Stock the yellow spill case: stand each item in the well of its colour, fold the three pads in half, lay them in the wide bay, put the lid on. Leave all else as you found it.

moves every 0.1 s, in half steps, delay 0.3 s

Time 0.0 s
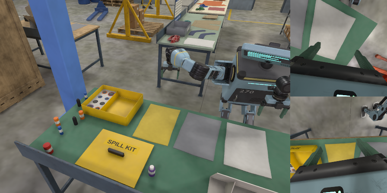C536 R546692576500600499598500479110e580639508 L680687457500600499598500480110e755644454

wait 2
B499498500
B499497501
B499495502
B498493502
B497492503
B497491503
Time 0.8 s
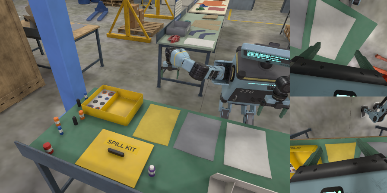C536 R545692577500600499598500479110e580639508 L679687458500600499598500480110e755644455

B496489503
B496487504
B496486505
B495484505
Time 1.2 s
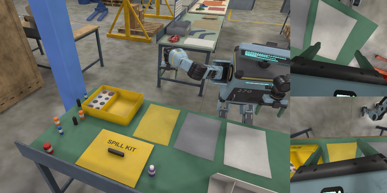C536 R542692577500600499598500480110e577639509 L677687460500600499598500481110e753644457

B494483505
B494481506
B494480507
B493479507
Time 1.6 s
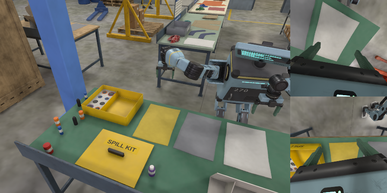C536 R536692578500600499598500481110e572639510 L672687462500600499598500482110e748644461

B492477507
B492476507
B492474508
B492473509
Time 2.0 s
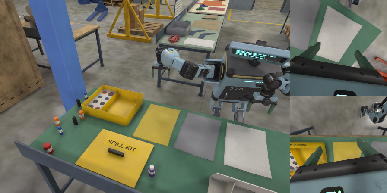C536 R527692579500600499599500483110e566639512 L666687466500600499599500484110e743644466

B491472509
B491471509
B490470509
B490469510
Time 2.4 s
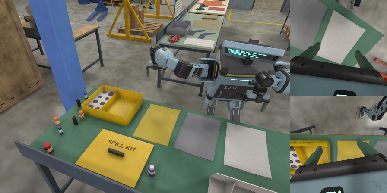C536 R516692581500600499599500486110e557639515 L658687471500600499599500487110e735644473

B490468511
B490467511
B489466511
B489465511
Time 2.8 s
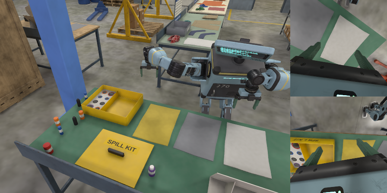C536 R506692582500600499599500488110e546639517 L650687476500600499599500489110e725644480

B488464511
B488463511
B488462512
B488462512
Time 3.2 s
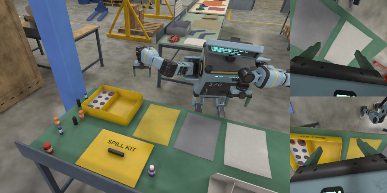C536 R490692583500600499600500492110e534639519 L638687483500600499600500493110e715644489

B488461512
B488461513
B488460513
B487460513
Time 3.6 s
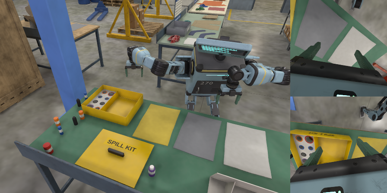C536 R474692584500600499600500495110e521639522 L626687489500600499600500496110e702644498

B487460513
B487460513
B487459513
B487458513
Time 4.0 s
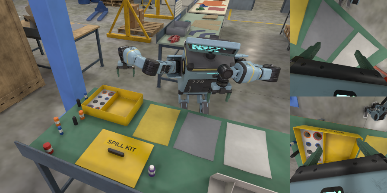C536 R457692584500600499600500499110e507639524 L613687495500600499600500500110e689644506

B487458513
B487459513
B487459513
B487459513
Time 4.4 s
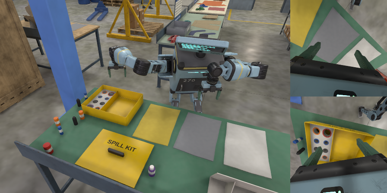C536 R443692583500600499600500503110e492639525 L601687500500600499600500504110e675644515

B487459513
B487459513
B487459513
B488459513
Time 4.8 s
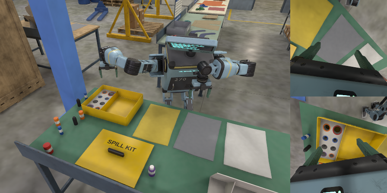C536 R426692582500600499600500507110e477639526 L587687505500600499600500508110e660644523

B488460513
B488461512
B487461512
B487461512
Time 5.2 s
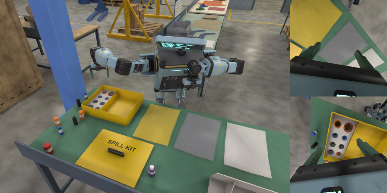C536 R406692580500600499599500511110e463639526 L571687510500600499599500512110e645644530

B488462512
B489463512
B489464512
B489465511
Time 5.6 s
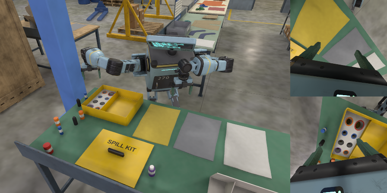C536 R390692578500600499599500515110e449639526 L558687514500600499599500516110e631644537

B489465511
B489466511
B489467511
B490468510
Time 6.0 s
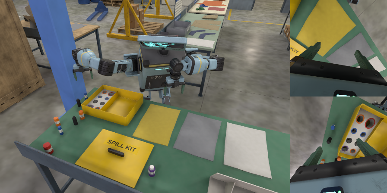C536 R376692574500600499598500518110e436639525 L545687517500600499598500519110e618644543

B490469509
B490470509
B491472509
B492473509
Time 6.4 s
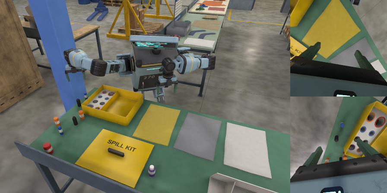C536 R364692572500600499598500521110e424639524 L535687519500600499598500522110e605644547

B492474509
B492475508
B492476507
B493478507
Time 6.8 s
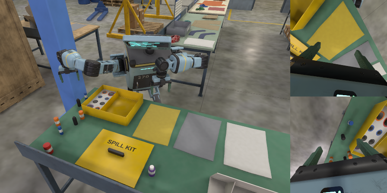C536 R351692568500600499597500524110e413639522 L524687521500600499597500525110e594644551

B493479507
B494481506
B494482506
B495483505
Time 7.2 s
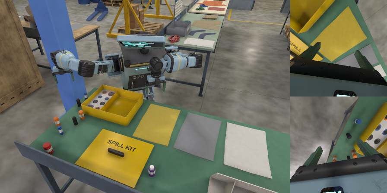C536 R342692566500600499596500526110e405639521 L515687522500600499596500527110e585644554

B495485505
B496487504
B496488504
B496489503
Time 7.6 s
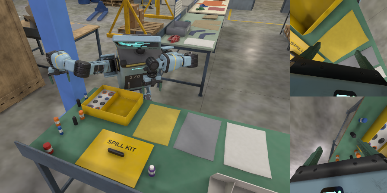C536 R335692564500600499596500528110e398639520 L509687523500600499596500529110e578644556

B497491503
B498493502
B498494502
B499496502
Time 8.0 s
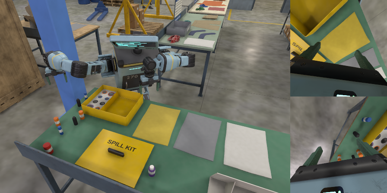C536 R330692562500600499596500529110e394639519 L505687523500600499595500530110e573644557

B499497501
hold
hold
hold
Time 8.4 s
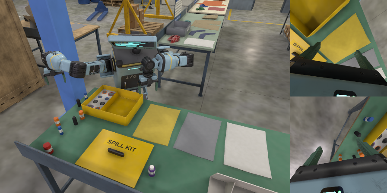C536 R328692561500600499596500530110e392639519 L503687524500600499595500530110e571644558

hold
hold
hold
R502502489500502500500
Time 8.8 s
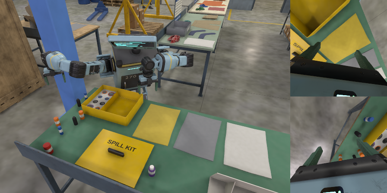C536 R328692561500600499596500530110e392639519 L503687524500600499595500530110e570644558

R505502477498504499497
R508504460497508501500
R509506447497512501497
R514506431497514501500
R515506418496516500497
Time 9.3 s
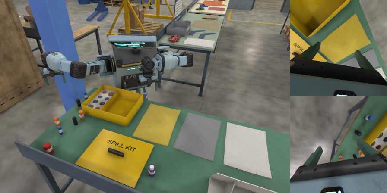C536 R328692560500600499596500529110e393640518 L503687524500600499595500530110e570644558

R516508409496518500500
R516510404493520500497
R518510401493520500500
R518510401493520500497
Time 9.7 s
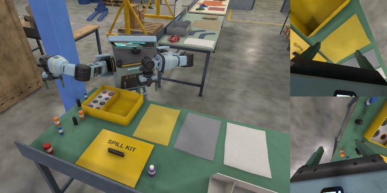C536 R331693545500600497598501518101e401644514 L503687524500600499595500530110e570644558

R518510401495522501500
R517510403496522500496e531512495
R517512403494522499500
R516516404491522499497
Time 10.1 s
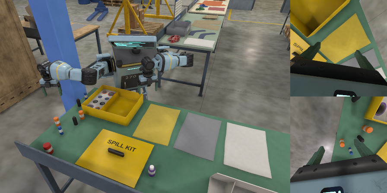C536 R335695526499600493600501505095e410649512 L503687524500600499595500530110e570644558

R514520403492524502500
R514522403493526500497
R513526405493522500500
R512530407493518500497
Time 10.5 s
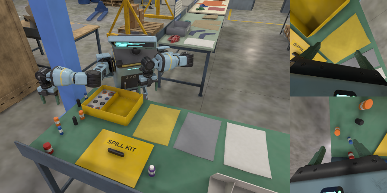C536 R338697505498599489599501488088e416652510 L503687524500600499595500530110e570644558

R514534408493514503500
R513538410493512503497
R510542410493510503500
R508544414493510503500
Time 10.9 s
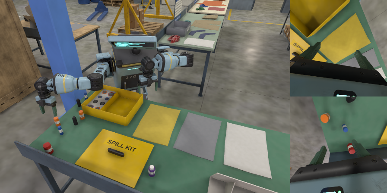C536 R342703482495599485595500470082e418657509 L503687524500600499595500530110e570644558

R507546420493510503500
R505544426495510501496
R505538438496508502500
R503532453496506502500
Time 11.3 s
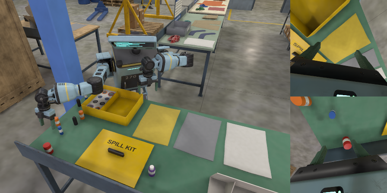C536 R345712462492598482592500462079e417664509 L503687524500600499595500530110e570644558

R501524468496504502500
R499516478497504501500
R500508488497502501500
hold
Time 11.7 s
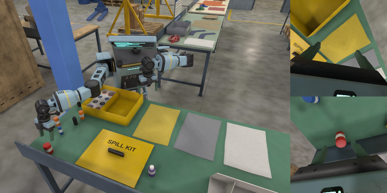C536 R347721448490597480590500456075e411669508 L503687524500600499595500530110e570644558

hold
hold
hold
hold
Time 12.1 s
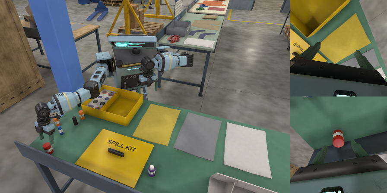C536 R347723445489597479589500454075e410671509 L503687524500600499595500530110e570644558

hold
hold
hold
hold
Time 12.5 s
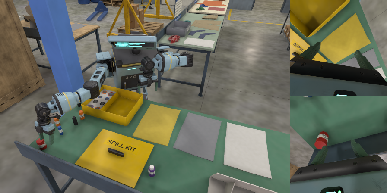C536 R347723445489597478589500454075e410671509 L503687524500600499595500530110e570644558

R490500505
R477500512501502498500
R461500518
R449500525503502499500
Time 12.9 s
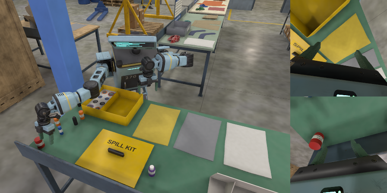C536 R347723445489597478589500455075e410671509 L503687524500600499595500530110e570644558

R440502534503502499500
R437504534504504498497
R444514527503504499497
R459528517
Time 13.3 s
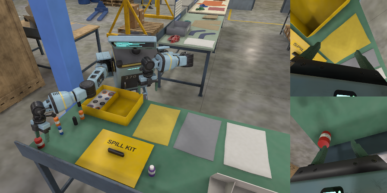C536 R337723450489597480588500453075e404671509 L503687524500600499595500530110e570644558

R478540505500500500500
R492544498
R498538496
R499528497500500500497
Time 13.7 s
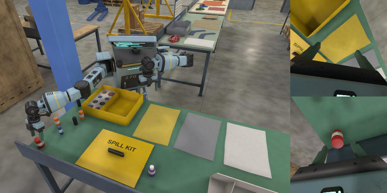C536 R327726455489598482587500451072e394672511 L503687524500600499595500530110e570644558

hold
R500504500
hold
hold
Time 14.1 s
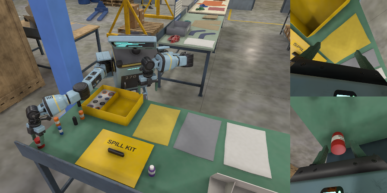C536 R326734454490598482587500451069e392676512 L503687524500600499595500530110e570644558

R500496500500500500495
R500494500
R500496500500500500495
hold
R500500500500500500495
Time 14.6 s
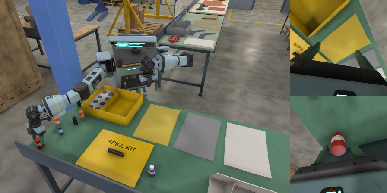C536 R326735454490598482587500451064e392677512 L503687524500600499595500530110e570644558

hold
R500500500500500500495
hold
R500500500500500500495
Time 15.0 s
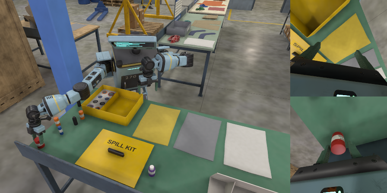C536 R326734454490598482587500451054e392676512 L503687524500600499595500530110e570644558

hold
R500500500500500500495
hold
R502500501500500500495
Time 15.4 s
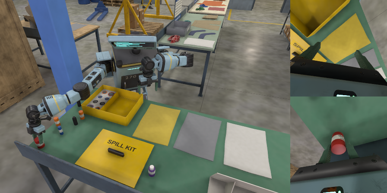C536 R326734454490598482587500451044e392676512 L503687524500600499595500530110e570644558

R502498501500500500504
R500490500
R500478500
R502462501
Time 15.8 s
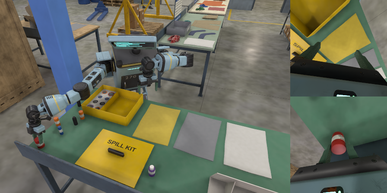C536 R326734454490598482587500451043e392676512 L503687524500600499595500530110e570644558

R505448503
R511442513
R521442527
R533446541
